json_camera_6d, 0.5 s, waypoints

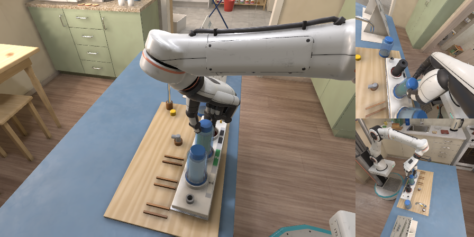R 83 15 623, 1 74 67, 83 -38 40, 20, tips 22 38 177, 21 95 178, 9 64 89, -14 61 79, -31 59 72. Base. Camera 606, -2 -75 -66
{"arm": {"position": [0.083, 0.015, 0.623], "rotation": [-0.553, -0.554, 0.623, 0.833, -0.379, 0.403], "gripper": 0.020, "thumb": [0.022, 0.038, 0.177], "index": [0.021, 0.095, 0.178], "middle": [0.009, 0.064, 0.089], "ring": [-0.014, 0.061, 0.079], "little": [-0.031, 0.059, 0.072]}, "base": [0.000, 0.000, 0.000]}

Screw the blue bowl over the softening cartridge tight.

{"arm": {"position": [0.081, 0.014, 0.622], "rotation": [-0.277, -0.634, 0.722, 0.960, -0.200, 0.193], "gripper": 0.005, "thumb": [0.024, 0.049, 0.174], "index": [0.023, 0.082, 0.175], "middle": [0.009, 0.063, 0.089], "ring": [-0.015, 0.061, 0.079], "little": [-0.030, 0.059, 0.072]}, "base": [0.000, 0.000, 0.000]}
